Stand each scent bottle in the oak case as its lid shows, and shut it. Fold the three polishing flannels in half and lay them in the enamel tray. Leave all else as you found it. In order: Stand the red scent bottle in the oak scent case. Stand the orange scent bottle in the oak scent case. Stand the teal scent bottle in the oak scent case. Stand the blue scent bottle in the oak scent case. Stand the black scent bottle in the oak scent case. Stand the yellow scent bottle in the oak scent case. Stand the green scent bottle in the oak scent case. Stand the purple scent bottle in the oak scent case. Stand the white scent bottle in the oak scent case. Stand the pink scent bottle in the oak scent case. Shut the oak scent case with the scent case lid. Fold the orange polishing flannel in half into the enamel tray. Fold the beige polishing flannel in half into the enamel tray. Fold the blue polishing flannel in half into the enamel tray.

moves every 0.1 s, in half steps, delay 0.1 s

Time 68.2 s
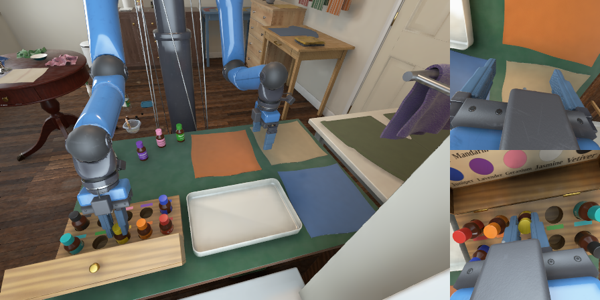C542 R441626309509594467403500475021e416566406 L538618394500600500475500597094e514585466

R500506500
R500500500500500500500
hold
hold
hold
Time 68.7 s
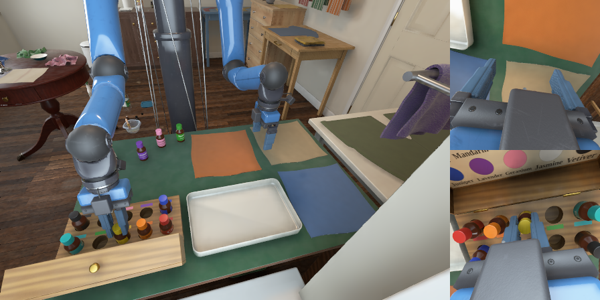C542 R441626309509594466403500475021e416566406 L538619394500600500475500597094e514585466

hold
hold
R500500500500500500525
hold
hold
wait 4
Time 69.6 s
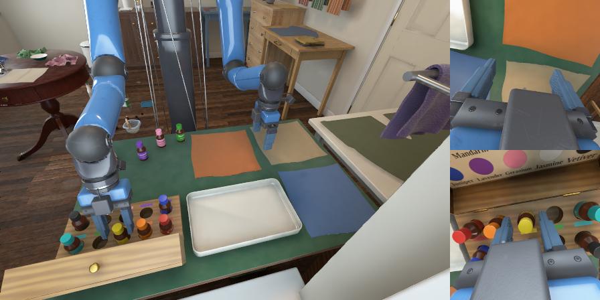C542 R441626309508594466403500475046e416566406 L538619394500600500475500597094e514585466

hold
R500490502
R500478502
R500462504
R501452510
R508460541
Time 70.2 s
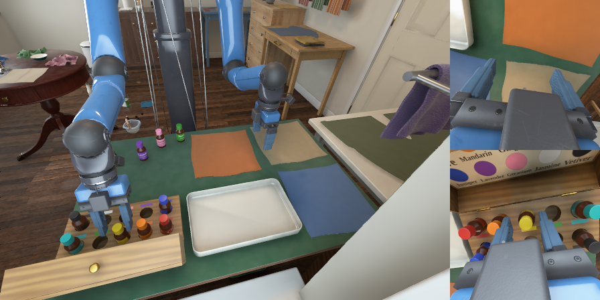C542 R441621309509594466403500475046e416566406 L538619394500600500475500597094e514585466

R513474573502500500500
R514488590
R515496596
R515502598
R515502596
